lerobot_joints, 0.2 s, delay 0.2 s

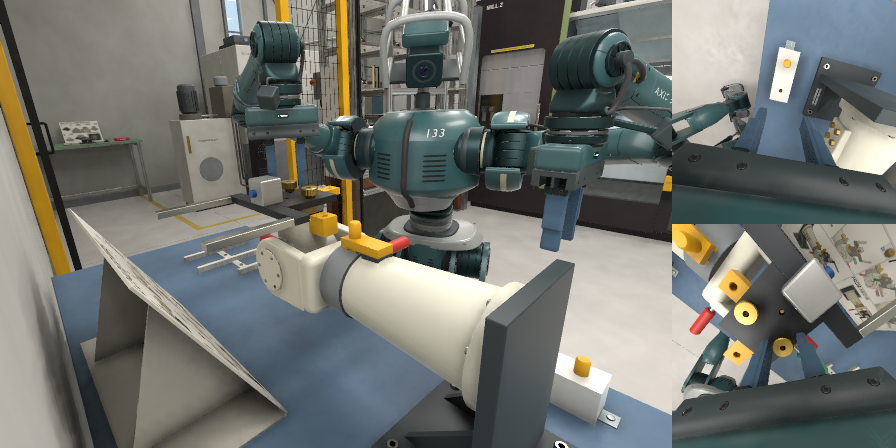R joints 114 19 -89 71 -70 105 -165, 501 -82 300, 0 0 -100, 65 -76 -1, 33. L joints 103 59 -80 97 100 -110 113, 446 317 243, 0 -1 -100, 95 -31 0, 44. Torso joints 284. Base. Camera 969 290 417, -81 -49 -32, -50 86 -4
{"right_j1.pos": 114.2, "right_j2.pos": 18.6, "right_j3.pos": -89.1, "right_j4.pos": 71.4, "right_j5.pos": -70.2, "right_j6.pos": 105.1, "right_j7.pos": -165.1, "right_grip.pos": 30, "left_j1.pos": 103.4, "left_j2.pos": 59.2, "left_j3.pos": -80.0, "left_j4.pos": 97.4, "left_j5.pos": 100.3, "left_j6.pos": -110.0, "left_j7.pos": 112.5, "left_grip.pos": 40, "t1.pos": 284.5, "forward.pos": 0.0, "left.pos": 0.0, "turn_left.pos": 0.0}

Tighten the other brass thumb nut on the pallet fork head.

{"right_j1.pos": 114.3, "right_j2.pos": 18.7, "right_j3.pos": -89.2, "right_j4.pos": 71.5, "right_j5.pos": -70.1, "right_j6.pos": 104.9, "right_j7.pos": -163.0, "right_grip.pos": 30, "left_j1.pos": 103.4, "left_j2.pos": 59.3, "left_j3.pos": -80.0, "left_j4.pos": 97.4, "left_j5.pos": 100.3, "left_j6.pos": -110.0, "left_j7.pos": 112.5, "left_grip.pos": 40, "t1.pos": 284.5, "forward.pos": 0.0, "left.pos": 0.0, "turn_left.pos": 0.0}
